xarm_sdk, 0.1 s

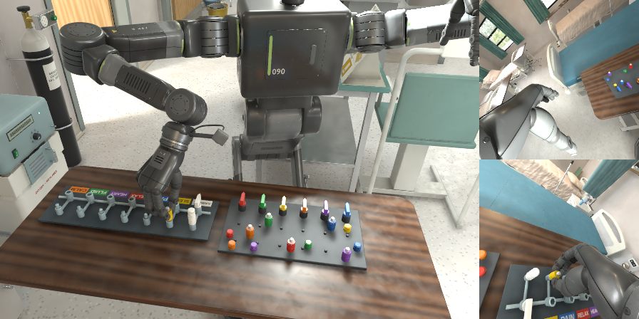R 443 -337 926, 0 1 -100, 76 -64 0, 6, tips 14 34 124, 24 57 125, 6 54 125, -10 43 56, -22 42 51. L 352 268 1226, 0 0 -100, -100 0 0, 96, tips 15 12 123, 21 -106 124, 4 -106 125, -13 -107 122, -28 -104 102. Base. Camera 1052 -239 1476, -82 8 -57, 9 100 0
right.set_servo_cartesian([443.3, -336.8, 926.1, -179.9, -0.5, 49.9])
right.set_gripper_position(57)
right.move_thumb(14.3, 34.4, 124.0)
right.move_index(23.9, 57.3, 125.2)
right.move_middle(6.2, 54.4, 125.1)
right.move_ring(-10.0, 43.2, 55.7)
right.move_little(-21.9, 41.7, 50.7)
left.set_servo_cartesian([352.1, 268.1, 1226.2, 180.0, 0.0, -89.9])
left.set_gripper_position(850)
left.move_thumb(15.1, 12.0, 123.1)
left.move_index(21.1, -105.7, 124.2)
left.move_middle(4.0, -106.2, 125.3)
left.move_ring(-12.5, -106.9, 121.6)
left.move_little(-28.1, -104.4, 102.2)
base.move(0.0, 0.0, 0.0)

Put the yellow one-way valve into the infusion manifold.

right.set_servo_cartesian([444.2, -335.9, 924.7, -180.3, -0.2, 17.4])
right.set_gripper_position(0)
right.move_thumb(16.9, 51.2, 118.2)
right.move_index(22.0, 48.6, 122.2)
right.move_middle(6.0, 48.3, 122.9)
right.move_ring(-10.0, 42.8, 55.7)
right.move_little(-21.4, 41.5, 51.0)
left.set_servo_cartesian([352.6, 268.3, 1226.3, 179.9, 0.0, -89.9])
